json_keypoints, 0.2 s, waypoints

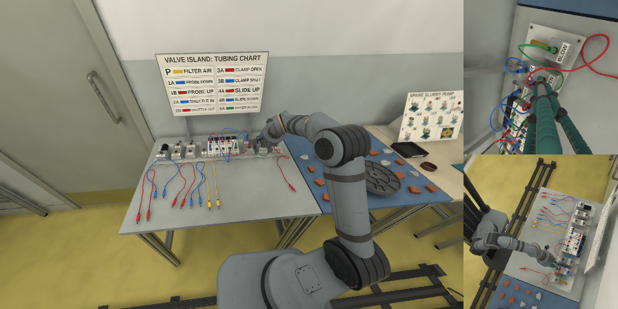R 669 -74 81, 58 -1 -81, -39 -88 -27, 14. Base. Head -5 44. Camera 22 162 635, 72 -6 -69, -9 -100 0
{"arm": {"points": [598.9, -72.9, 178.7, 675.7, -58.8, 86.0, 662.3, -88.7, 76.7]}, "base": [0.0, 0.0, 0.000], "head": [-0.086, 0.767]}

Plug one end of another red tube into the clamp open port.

{"arm": {"points": [597.9, -72.8, 174.7, 671.9, -64.9, 80.1, 664.1, -82.4, 74.6]}}
